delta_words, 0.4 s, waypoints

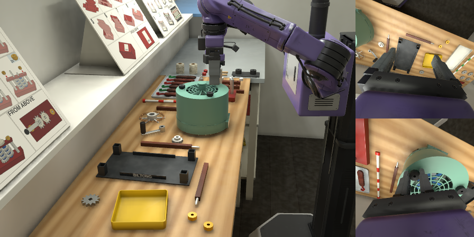R 138 522 1539, 0 100 0, 33 1 -94, 26. L 96 352 1084, 0 100 0, -6 0 -100, 94. Base. Camera 704, -1 41 91, 100 3 0

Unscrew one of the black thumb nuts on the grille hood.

R right 1 tipaway 0 open 10 L right 0 B500500500
